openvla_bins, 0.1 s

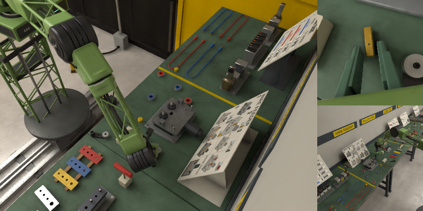R -55 173 1193, 3 -5 100, 100 4 -2, 24. Base. Camera 1040, 1 -63 -77

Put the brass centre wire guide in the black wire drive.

128 128 128 128 129 127 59 128 128 128
